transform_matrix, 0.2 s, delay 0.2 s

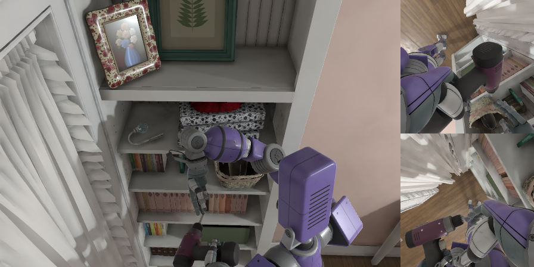R 259 190 1463, -80 38 -46, 41 -20 -89, 78, tips 15 0 124, 24 93 126, 6 93 125, -10 40 66. L 163 230 1439, 69 -72 -8, 9 -2 100, 0, tips 13 -46 118, 19 -61 123, 4 -55 121, -12 -58 119. Camera -147 557 2285, 55 -50 -68, -68 -73 -1
right matrix: 0.427 0.413 -0.805 0.259 0.904 -0.195 0.380 0.190 0.000 -0.890 -0.457 1.463; gripper: 0.078; thumb: 0.015 0.000 0.124; index: 0.024 0.093 0.126; middle: 0.006 0.093 0.125; ring: -0.010 0.040 0.066
left matrix: 0.720 0.089 0.689 0.163 0.693 -0.022 -0.721 0.230 -0.049 0.996 -0.077 1.439; gripper: 0.000; thumb: 0.013 -0.046 0.118; index: 0.019 -0.061 0.123; middle: 0.004 -0.055 0.121; ring: -0.012 -0.058 0.119

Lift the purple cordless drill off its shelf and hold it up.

right matrix: 0.241 0.455 -0.857 0.286 0.970 -0.115 0.212 0.150 -0.003 -0.883 -0.469 1.439; gripper: 0.077; thumb: 0.015 0.001 0.124
left matrix: 0.721 0.268 0.638 0.166 0.657 0.025 -0.753 0.236 -0.218 0.963 -0.158 1.424; thumb: 0.014 -0.064 0.110; index: 0.020 -0.036 0.113; middle: 0.004 -0.054 0.121; ring: -0.012 -0.057 0.119
